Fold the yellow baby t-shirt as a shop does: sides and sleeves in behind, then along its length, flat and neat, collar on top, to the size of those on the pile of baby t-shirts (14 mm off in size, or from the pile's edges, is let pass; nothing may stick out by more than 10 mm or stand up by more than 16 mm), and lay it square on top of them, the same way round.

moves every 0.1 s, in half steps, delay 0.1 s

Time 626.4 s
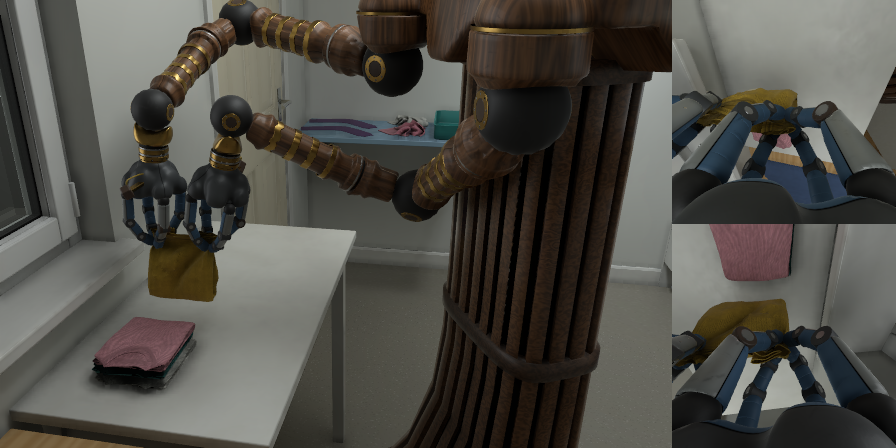C523 R404630543490599502446493584004t500485679i512499675m500509676r486504678e445524632 L435630536476597505582517555008t500513676i514503677m498486678r488501677e546606540

R505498516500502500500 L504498514 B501503505
R503498510 L504498508 B501502504
R502498505e502496501 L503498503
R504498501502500501500
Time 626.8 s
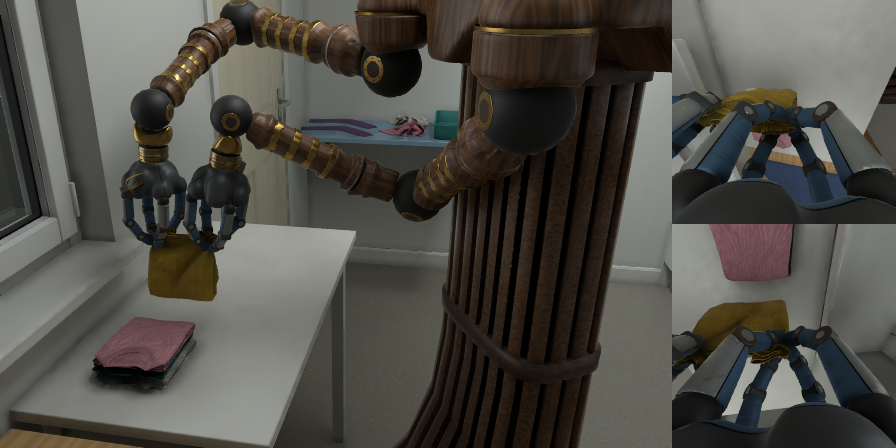C523 R403630542490599502446493584004t500485679i512499675m500509676r486504678e445524632 L435630536477597505582517555008t500513676i514503677m498486678r488501677e546606539

hold
R503498499
hold
hold
hold
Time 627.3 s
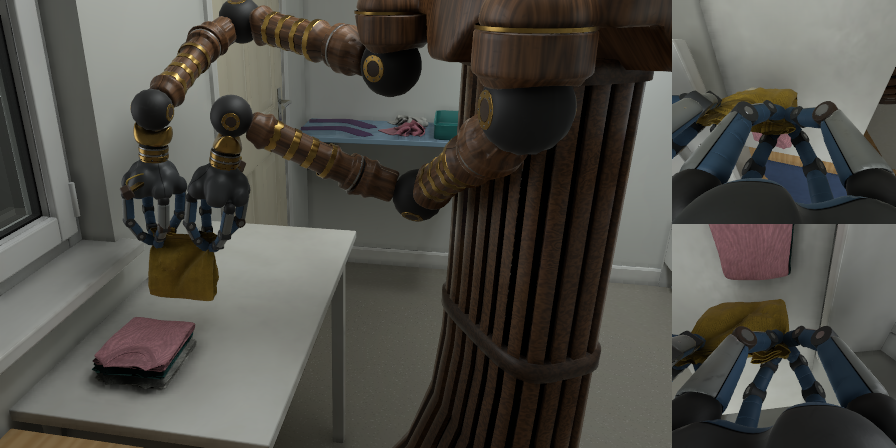C523 R404630543490599502446492584004t500485679i512499675m500509676r486504678e445522632 L435630536477597505582517555008t500513676i514503677m498486678r488501677e546605539

hold
R501498492502500501500 L501498492502500501500
R497498484504500499500 L499498485504500499500
R495498479504500499500 L495498479506500500500
R494498475506500500500 L493498477509500499500
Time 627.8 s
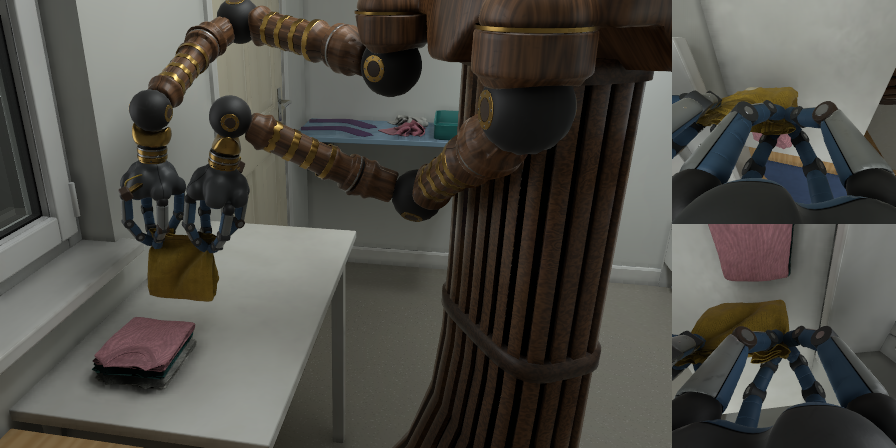C523 R403630541490599504446492584004t500485679i512499675m500509676r486504678e443522629 L434630535477597506582516555008t500513676i514503677m498486678r488501677e545605539

R494498475509500499500 L494500475509500499500
R493498472509500499500 L495500473509500499500
R492498470509498499500 L493500470509500499500
R491500470511498498500 L491498470510500497500
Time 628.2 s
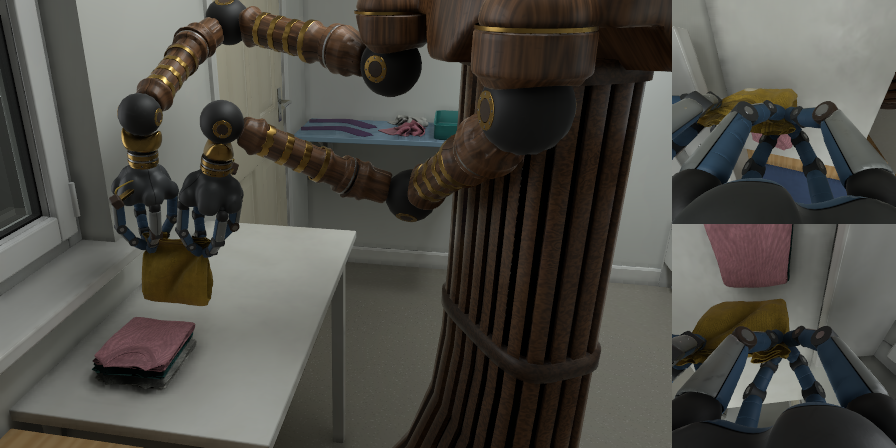C523 R401630536491599509446488583004t500485679i512499675m500509676r486504678e438523622 L432631530478597512582512556008t500513676i514503677m498486678r488501677e542605538

R491500470513500498500e470500445 L492500468511500498500
R492502468513500498500e472498441 L492502468513498498500
R492502468513500498500e474502440 L492502468513498498500e471488498
R492502468513500498500e476506441 L492504468511500498500e470474507
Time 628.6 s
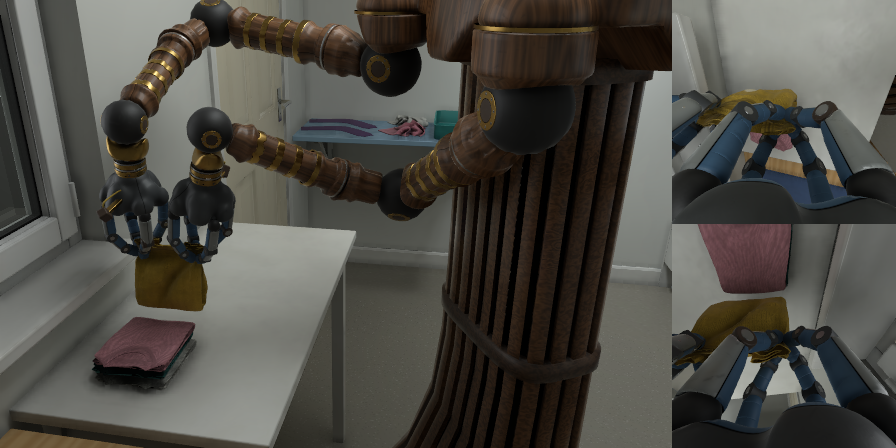C523 R399631530493598518445481581004t500485679i512499675m500509676r486504678e432522610 L430631523479596520582506557008t500513676i514503677m498486678r488501677e537604537

R493506470513500498500e476508441 L493506472513500498500e471468509
R495508473513500498500 L495506473513500498500e470470507
R494508475513498498500 L497506473511500498500e469472504
R494506475511498498500 L495508477511500498500e470474502
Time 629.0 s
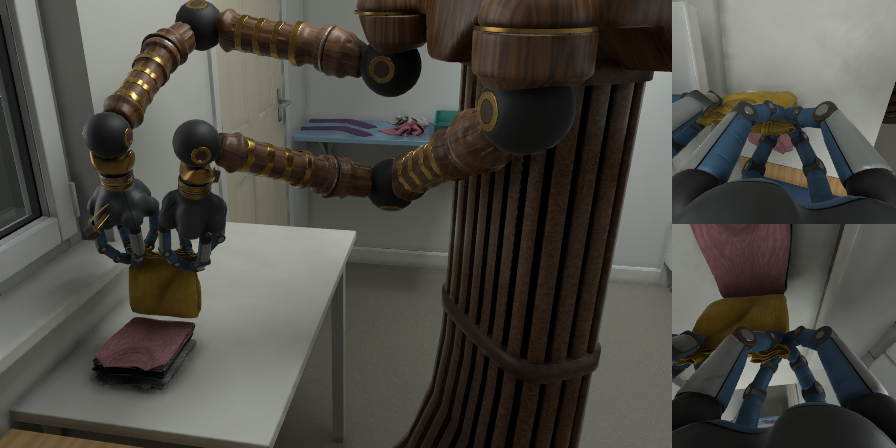C523 R397633524495596527445475579004t500485679i512499675m500509676r486504678e427523597 L428632517481594530582499557008t500513676i513503677m498486678r488501677e531599539

R495506479511500499500 L496506480511500498500e470474502
R498504482508500501500 L497504484510500497500e474476502
R501500490504500499500 L499502489e483484500
R501498496502500501500
